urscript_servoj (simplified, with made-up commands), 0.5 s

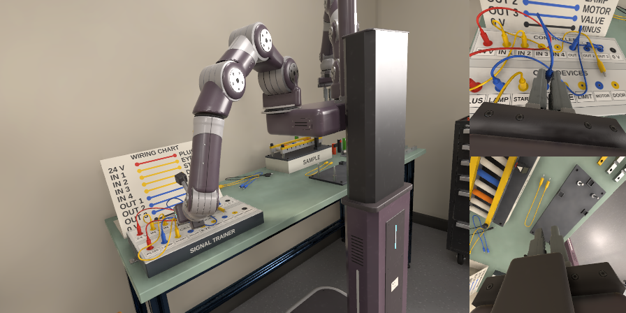R joints 42 13 6 123 0 38 3, 299 -398 1180, 1 0 -100, -70 -71 0, 13. L joints 107 60 54 48 -125 -68 -163, 137 527 920, 84 -15 -53, -18 -98 0, 11. Torso joints 876. Base. Camera -532 777 1240, 82 -54 -22, -57 -82 -12
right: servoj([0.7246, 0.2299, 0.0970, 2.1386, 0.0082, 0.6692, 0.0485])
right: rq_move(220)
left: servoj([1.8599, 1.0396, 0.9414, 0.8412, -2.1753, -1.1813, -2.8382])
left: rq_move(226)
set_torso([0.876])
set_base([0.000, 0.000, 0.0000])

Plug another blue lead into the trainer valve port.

left: servoj([1.8556, 1.0882, 0.9312, 0.8106, -2.1637, -1.1789, -2.8520])
left: rq_move(255)
set_base([0.000, 0.000, -0.0002])
